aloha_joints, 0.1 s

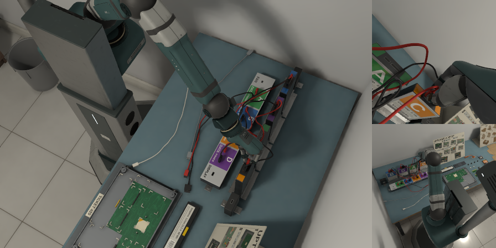R joints 105 40 97 -1 -17, -107 -629 175, -20 -8 -98, -4 -100 9, 0, tips 12 39 124, 16 56 126, 7 45 63. Torso joints 686. Base. Camera -589 -782 1431, 35 28 -89, 49 -87 -7
[1.838, 0.702, 1.690, -0.011, -0.291, 0.00, 0.012, 0.039, 0.124, 0.016, 0.056, 0.126, 0.007, 0.045, 0.063, 0.686, 0.000, 0.000, 0.000]

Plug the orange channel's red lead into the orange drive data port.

[1.841, 0.710, 1.686, -0.011, -0.292, 0.00, 0.016, 0.051, 0.121, 0.018, 0.044, 0.122, 0.007, 0.045, 0.063, 0.685, 0.000, 0.000, 0.000]
